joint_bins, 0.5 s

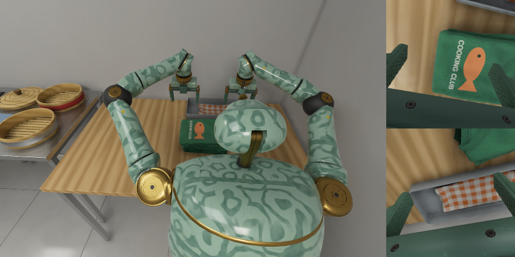R joints 133 14 -85 76 -124 126 19, 599 -50 216, 18 0 -98, 0 100 0, 107. L joints 146 36 -105 88 -106 111 13, 603 205 212, 18 1 -98, 0 -100 0, 108. Torso joints 136. Base. Camera -132 120 700, 73 4 -68, 7 -100 1

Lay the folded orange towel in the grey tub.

done
